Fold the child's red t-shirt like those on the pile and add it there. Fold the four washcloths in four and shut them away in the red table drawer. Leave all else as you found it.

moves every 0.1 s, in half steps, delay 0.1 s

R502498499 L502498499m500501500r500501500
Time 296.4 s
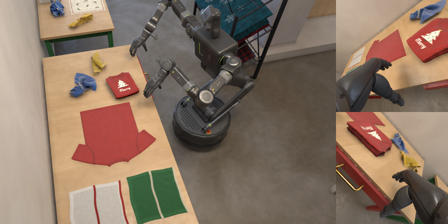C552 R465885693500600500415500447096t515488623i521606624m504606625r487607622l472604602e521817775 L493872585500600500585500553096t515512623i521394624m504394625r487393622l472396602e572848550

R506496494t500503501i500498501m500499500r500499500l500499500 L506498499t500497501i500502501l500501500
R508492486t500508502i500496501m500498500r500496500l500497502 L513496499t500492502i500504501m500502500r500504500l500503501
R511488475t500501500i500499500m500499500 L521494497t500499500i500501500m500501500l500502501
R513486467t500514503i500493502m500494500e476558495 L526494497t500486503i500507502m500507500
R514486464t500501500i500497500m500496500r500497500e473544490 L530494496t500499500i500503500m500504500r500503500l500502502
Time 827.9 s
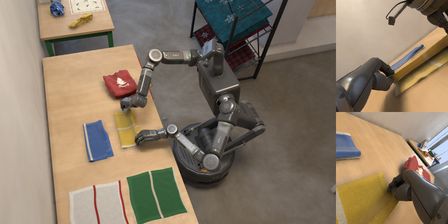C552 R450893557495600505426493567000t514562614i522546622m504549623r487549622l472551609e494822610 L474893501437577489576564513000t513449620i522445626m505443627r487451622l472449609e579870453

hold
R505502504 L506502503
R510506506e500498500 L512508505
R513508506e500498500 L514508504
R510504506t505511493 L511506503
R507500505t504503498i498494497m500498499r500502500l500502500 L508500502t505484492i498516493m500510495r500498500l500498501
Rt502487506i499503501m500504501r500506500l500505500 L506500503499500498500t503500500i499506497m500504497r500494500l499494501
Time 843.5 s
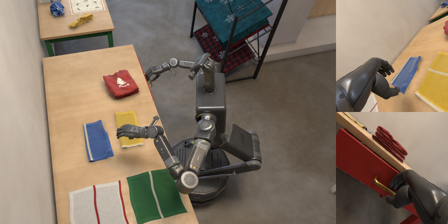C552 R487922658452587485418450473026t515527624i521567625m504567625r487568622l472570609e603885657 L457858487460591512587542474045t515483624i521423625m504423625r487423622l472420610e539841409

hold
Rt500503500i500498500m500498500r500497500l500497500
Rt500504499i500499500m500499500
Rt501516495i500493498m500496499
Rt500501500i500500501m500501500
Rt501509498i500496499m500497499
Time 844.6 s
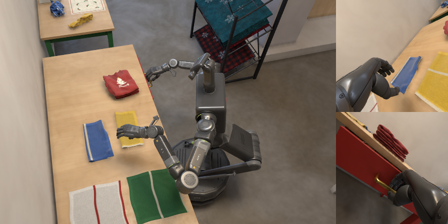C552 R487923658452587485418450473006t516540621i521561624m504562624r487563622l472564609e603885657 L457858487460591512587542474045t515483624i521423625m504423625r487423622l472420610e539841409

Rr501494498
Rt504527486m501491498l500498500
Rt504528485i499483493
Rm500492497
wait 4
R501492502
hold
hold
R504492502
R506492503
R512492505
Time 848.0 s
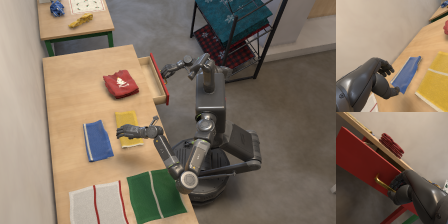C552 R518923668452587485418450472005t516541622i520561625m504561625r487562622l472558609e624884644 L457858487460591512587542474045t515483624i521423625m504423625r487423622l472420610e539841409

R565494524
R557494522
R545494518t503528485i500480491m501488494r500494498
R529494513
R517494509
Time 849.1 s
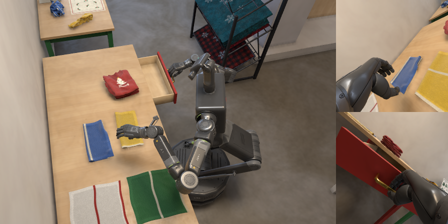C552 R531923672453587485418450472005t516541622i519561625m505561625r487562622l472558609e630882639 L457858487460591512587542474045t515483624i521423625m504423625r487423622l472420610e539840409

R537494516t502527485m500487493r501494498
R537492516
R538492517
R537492516
R528492512
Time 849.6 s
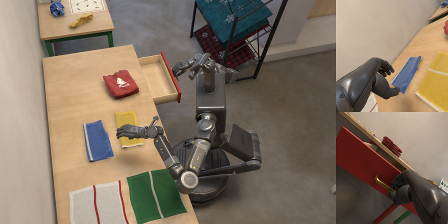C552 R539923674452587484418450472005t516541622i519560625m505561625r487562622l472558609e633882636 L457858487460591512587542474045t515483624i521423625m504423625r487423622l472420610e539840409

hold
hold
hold
R517492509
R526492513
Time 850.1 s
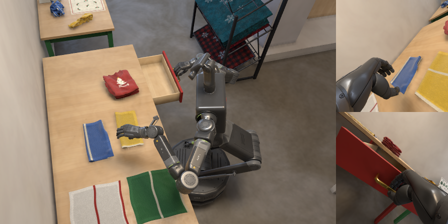C552 R541923675452587485418450472005t516541622i519560625m505561625r487562622l472558609e633881636 L457858487460591512587542474045t515483624i521423625m504423625r487423622l472420610e539840409

R532494516
R532492516
R531492514e512486497
R531492514
hold
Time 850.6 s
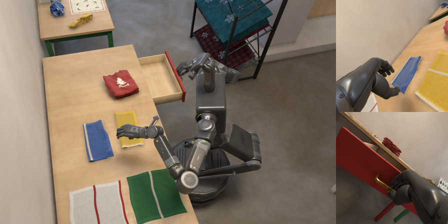C552 R547923677452587485418450472005t516541622i519560625m505561625r487562622l472558609e635880635 L457858487460591512587542474045t515483624i521423625m504423625r487423622l472420610e539840409

hold
R508492507
Rt502527486
hold
R512492509
R520492511
R529492513
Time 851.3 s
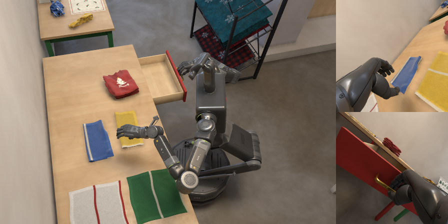C552 R549923677452587485418450472005t516541622i519560625m505561625r487562622l472558609e635880635 L457858487460591512587542474045t515483624i521423625m504423625r487423622l472420610e539840409

R532494516
R532494516
R531492514
R526492513
R518492511
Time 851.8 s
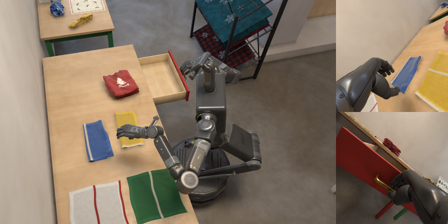C552 R554923679452587485418450472005t516541622i519560625m505561625r487562622l472558609e637879633 L457858487460591512587542474045t515483624i521423625m504423625r487423622l472420610e539840409

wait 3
R506494506
R505494504t501524488i501482492r500495498
R502494503t500516493i502486495m500489495r500496499
R501492502t499510496i501491497m500493496r500497499
Rt500504499i499497499m500498499r500499500
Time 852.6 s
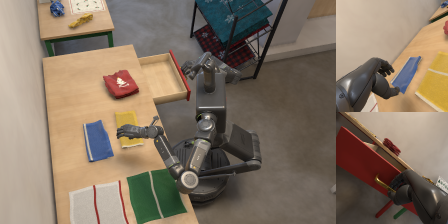C552 R555923679452587485418450473005t516541622i521560625m505560625r487562622l472558609e637879633 L457858487460591512587542474045t515483624i521423625m504423625r487423622l472420610e539840409

R502494499t500501499i499501500m500501500r500501500l500501500
Rt500501499i499502500m500502500r500502500l500502500
Rt500500499i499502500m500502500r500503500l500503500
Rt500500499i499502500m500502500r500503500l500503500
R500498500t500498500i499503500m500503500r500503500l500503500
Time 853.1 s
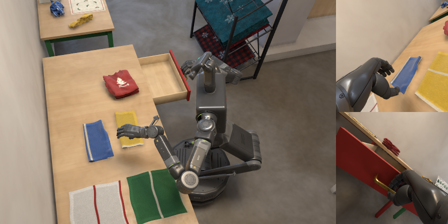C552 R555922679452587485418450473010t516537623i520563625m504563625r487563622l472560609e637879633 L457858487460591512587542474045t515483624i521423625m504423625r487423622l472420610e539840409

Rt500498500
Rt500497500i499502500m500502500r500503500l500503500
R500496500t499492501i500502500m500502500r501503500l500508500
R500490500t499492501i501502500
R505466501t500492501i502502500m500502500l500506500
R508440502t500495501i501503500m500503500r500501499e520468502
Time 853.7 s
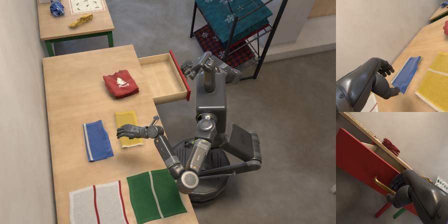C552 R556921679452587485418450473022t515530623i519567625m504567625r487569622l472569609e637878633 L457858487460591512587542474045t515483624i521423625m504423625r487423622l472420610e539840409

R505420501500500496500t500495501i501503500m500503500r500502499l501503500e521464504
R497416499502500492500i500503500m500503500r500503500e511480503
R489416497503500489500t500496500i500503500m500503500r500504500l500503500e501498502
R485418495503500489500e498496508
R483420494503500489500t500496500i500504500m500503500r500503500l500504500e493496516
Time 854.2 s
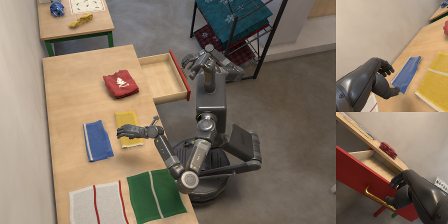C552 R556904680456589486415454473033t515523624i521571625m504571625r488572622l473573609e640873634 L457858487459591512587542474045t515483624i521423625m504423625r487423622l472420610e539840409

R481422495505500488500i500503500l500503500e493490520
R478426494505500488500t500496500i500503500m500504500r500503500l500504500e485498525
R474430492503500489500i500502500e483492531
R468434489501500490500t500497500i500503500m500503500r500503500l500503500e481490534
R464436486504500491500m500502500e474492538
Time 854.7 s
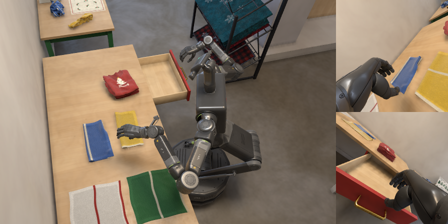C552 R551884678466593489411464472043t515518624i521576625m504576625r488576622l472579609e637871641 L457858487459591512587542474045t515483624i521423625m504423625r487423622l472420610e539840409

R456438484504500491500t500498500i500502500m500502500r500503500l500502500e471490542
R451442480504500491500t500497500i500502500m500502500l500502500
R442444476501500490500i500502500m500502500r500503500l500502500
R438446474502500492500i500502500m500502500l500502500e455480554
R433448472504500491500t501498500i500502500m500502500r500502500l500502500e445482557
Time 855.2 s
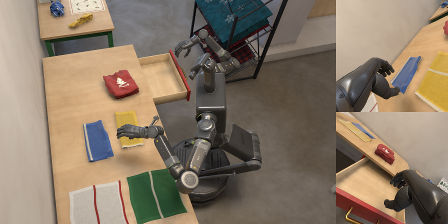C552 R542871674473596492409472471049t514515624i521579625m504579625r488580622l472581609e632867650 L457858487460591512587542474045t515483624i521423625m504423625r487423622l472420610e539840409

R430452471504500491500t501498500i500503500m500502500r500502500l500502500e447472556
R439460475502500492500i500502500
R454472481501500495500
R475484489t500499500
R490494494
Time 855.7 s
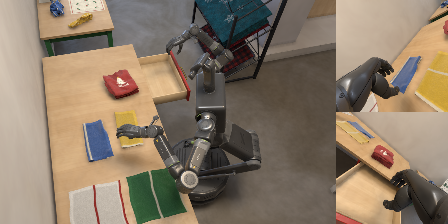C552 R527860668480598494407480470054t515512624i521582625m504581625r487582622l472584609e619860663 L457858487460591512587542474045t515483624i521423625m504423625r487423622l472420610e539840409

hold
hold
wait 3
R499502498
hold
hold
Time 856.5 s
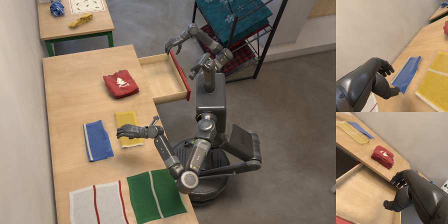C552 R526861668480598494407479470055t515512624i521582625m504581625r487582622l472584609e619860663 L457858487460591512587542474045t515483624i521423625m504423625r487423622l472420610e539840409

hold
R497498499
hold
R496500498500498500500
R493500495498498501500
R488502491497496502500e490508503
R484504488497494502500e482514506
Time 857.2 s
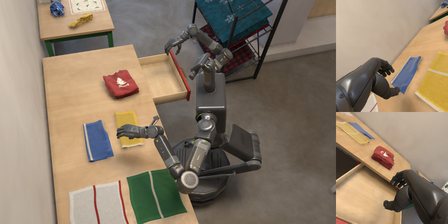C552 R525861667480598493407479469055t515512624i521582625m504581625r487582622l472584609e619860663 L457858487460591512587542474045t515483624i521423625m504423625r487423622l472420610e539840409

R480504486495494503500e478518506
R474504483495492503500e475518508
R472504479493492504500e472518507
R468506477493490504500e470520508
R466504474493488504500e464520510
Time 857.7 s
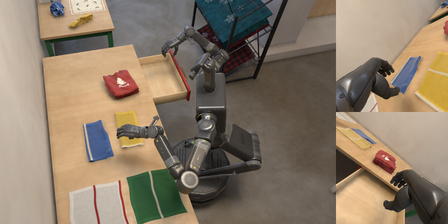C552 R519863662478596486410474464055t515512624i521582625m504581625r487582622l472584609e612864665 L457858487460591512587542474045t515483624i521423625m504423625r487423622l472420610e539840409

R462504471493486504500e459522510
R460502468493486504500e457522509
R460502463491486505500e454522508
R458500460491484505500e451522508
R456498456491484505500e448520507
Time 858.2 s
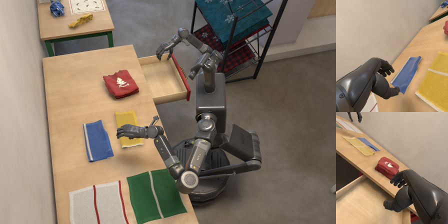C552 R510864655477595478416469456055t515512624i521582625m504581625r487582622l472584609e603868667 L457858487460591512587542474045t515483624i521423625m504423625r487423622l472420610e539840409

R457496454491482505500e446518506
R456496449491482505500e445518504
R457494446490482503500e440516505
R456490445490482503500e440512505
R458488444493480504500e438508504
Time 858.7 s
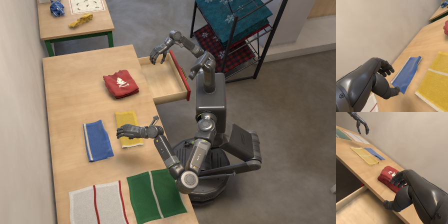C552 R499863642478592468424463446055t515512624i521582625m504581625r487582622l472584609e590873669 L457858487460591512587542474045t515483624i521423625m504423625r487423622l472420610e539840409

R459484441495480503500e438502504
R463482441497480502500e437498502
R465480440498480504500e437492502
R467480440499480503500e439488503
R470478441501480502500e439482503
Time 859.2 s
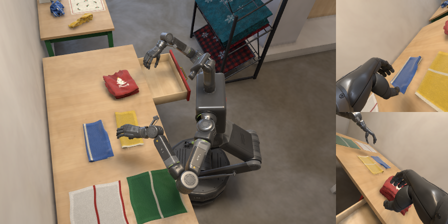C552 R489859626483590461436460434055t515512624i521582625m504581625r487582622l472584609e571871670 L457858487460591512587542474045t515483624i521423625m504423625r487423622l472420610e539840409

R475478445504482502500
R477476449505484501500
R479478452507484500500e448468502
R481478456507486500500e454462504
R486478460510488501500e460460503
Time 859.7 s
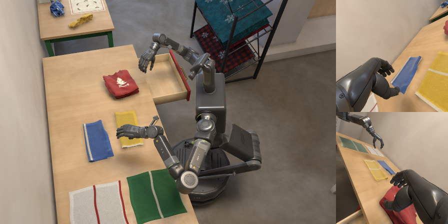C552 R483854615488592463446463424055t515512624i521582625m504581625r487582622l472584609e559866670 L457858487460591512587542474045t515483624i521423625m504423625r487423622l472420610e539840409

R488480463510488501500e462460502
R490480467512490500500e467458503
R491484473511492498500e471458503
R492484479511494498500e476458502
R494484482511496498500e480460502
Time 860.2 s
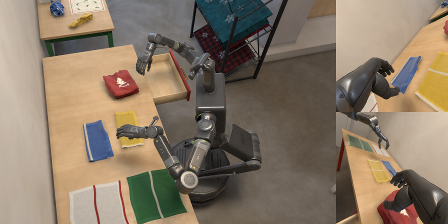C552 R480850607492596472453471416055t515512624i521582625m504581625r487582622l472584609e549854671 L457858487460591512587542474045t515483624i521423625m504423625r487423622l472420610e539840409

R494486485512496500500e482460501
R496486489510496501500e487462501
R496488493510498501500e492464502
R497488495509500499500e495466503
R498490497509500499500e494470501
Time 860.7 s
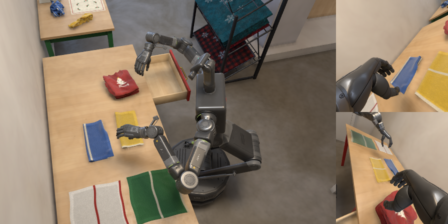C552 R478848605493598481455480413055t515512624i521582625m504581625r487582622l472584609e546845671 L457858487460591512587542474045t515483624i521423625m504423625r487423622l472420610e539840409

R499490498507500500500e496474500
R499492498507500500500e498476501
R500492500506500499500e495478499
R500494500504500500500e497484499
R500494500504500500500e501488502
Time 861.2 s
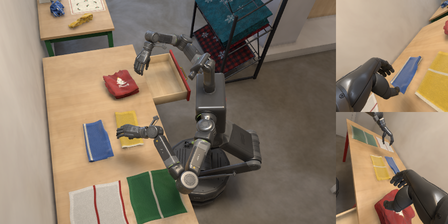C552 R478846605494599486455485412055t515512624i521582625m504581625r487582622l472584609e545839671 L457858487460591512587542474045t515483624i521423625m504423625r487423622l472420610e539840409

hold
R501496502
hold
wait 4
R504498500
hold
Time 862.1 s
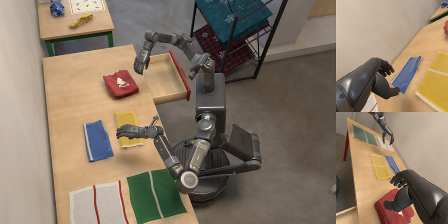C552 R477846605494599487455486412055t515512624i521582625m504581625r487582622l472584609e545838672 L457858487460591512587542474045t515483624i521423625m504423625r487423622l472420610e539840409

hold
hold
R499500487501498502500 L496498500499502498500
R496502470503492501500 L487500501498506497500t500501500i500499500m500499500r500499500
R490506448502486499500 L476502502496512493500
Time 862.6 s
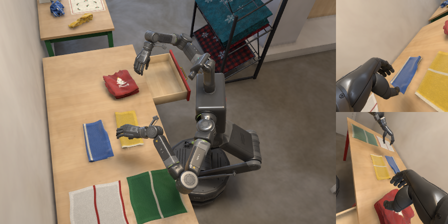C552 R477846604493599488456486411055t515512624i521582625m504581625r487582622l472584609e545838671 L456858487460591512587541473045t515483624i521423625m504423625r487423622l472420610e539840409

R485510435502482499500 L469506506495514491500r500499500l501499500
R484512428503480501500 L465506507495516491500t500501500
R485514430504480500500e442500464 L463506508495516491500t500501500i500499500m500499500r500499500l500499500
R487514431504480500500e446498462 L466506509497516490500
R486514432502480499500 L465506511495516491500t500501500i500499500m500499500r500499500l500499500
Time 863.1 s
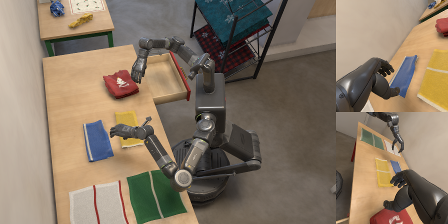C552 R473850586497599490472490405055t515512624i521582625m504581625r487582622l472584609e529839662 L447861489470595513586532460048t515484624i521422625m504422625r487421622l472419610e530842413

R486516432503480501500 L465508511495514491500r500499500
R484520433503480501500 L463510512494514490500t500501500i500499500m500499500r500499500l500499500
R484520433503482501500 L463510512494516490500
R485520435502482499500 L463508512495516491500t500502500i500499500m500499500r500499500l500499500
R485520435502480499500 L463508512495514491500
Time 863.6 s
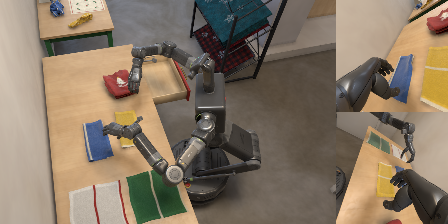C552 R469855569499600492488492401055t515512624i521582625m504581625r487582622l472584609e516840650 L438864491480597512582523447050t515486624i521421625m504420625r487420622l472418610e521843419

R483520436503480501500 L462510515495516491500i500499500m500499500r500499500
R484522437503482501500e461500444 L462512515495520491500
R484522437503482501500e463500445 L462512518494524494500i500499500r500499500l500499500
R484524440501484502500e465500444 L462512518493528495500
R484526440501484502500e467508440 L462514518493530495500m500499500r500499500
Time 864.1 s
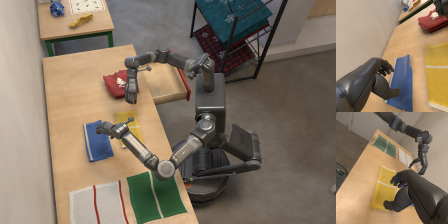C552 R464861554500600494504494400055t515512624i521582625m504581625r487582622l472584609e506841636 L429867495489599510572515432052t515487624i521420625m504420625r487419621l472417610e510844428

R484528440503484501500 L461514520493532495500
R485530442503484501500 L462514522493532495500t500501500i500499500
R483532443503484501500 L462516522494532497500
R484534445501486502500 L460516523494532497500r500499500l500499500
R484536445501486502500 L461518525494532497500
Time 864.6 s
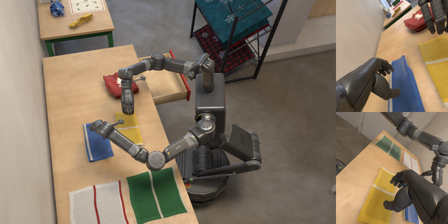C552 R460868540501600496516496401055t515512624i521582625m504581625r487582622l472584609e500843624 L420871499495600507554508416054t515487624i521419625m504419625r487419621l472417610e501844439

R485536446501486502500 L462518527491532496500
R486530457503486501500 L469516523494526497500
R491520468503490501500 L478510518495518499500
R495510484 L491504508497510499500
hold
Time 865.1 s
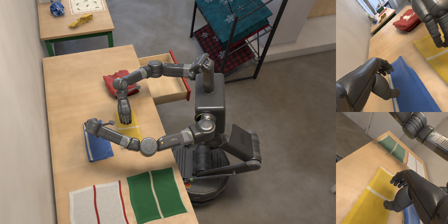C552 R456876529501600498526498404055t515512624i521582625m504581625r487582622l472584609e497845609 L412876504499600502534502406054t515488624i521419625m504419625r487418621l472416610e491841458

R503498501 L503496501
hold
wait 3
R502496503 L505498501
hold
L504498502
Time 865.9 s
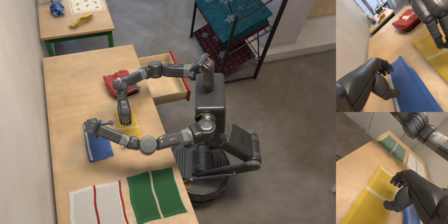C552 R456876529501600498526498404055t515512624i521582625m504581625r487582622l472584609e497845608 L412876504499600502534502406054t515488624i521419625m504419625r487418621l472416610e490841460

hold
hold
R503510501
R504524500e501510502
R503542498e503518501
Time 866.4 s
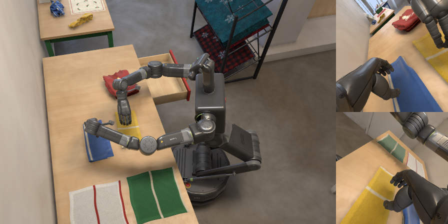C552 R456877529501600498526498404055t515512624i521582625m504581625r487582622l472584609e497846608 L411876504499600502534502406054t515488624i521419625m504419625r487418621l472416610e490841460

R502550496
R504554495
R505550497
R503542498
R502534499
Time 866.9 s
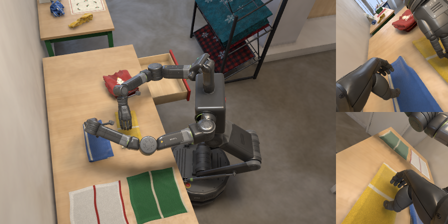C552 R457889528501600498526498404055t515512624i521582625m504581625r487582622l472584609e498852608 L411876504499600502534502406054t515488624i521419625m504419625r487418621l472416610e490841460

R504528500
R504524500
R503518501
R501514502
R501508502
